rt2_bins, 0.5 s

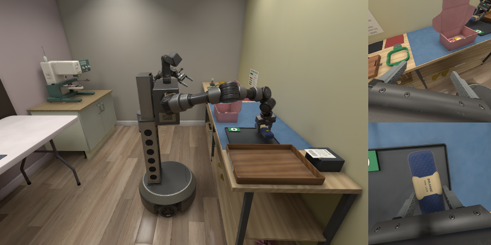R 695 -312 70, 20 27 -94, 98 -4 19, 63. L 261 472 233, 80 -34 -50, -52 -79 -31, 110. Base. Camera 100 -1305 615, 5 90 -42, 100 -6 -2

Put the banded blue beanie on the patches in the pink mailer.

0 121 133 132 128 128 128 119 128 128 128 128 128 128 0 128 128 128
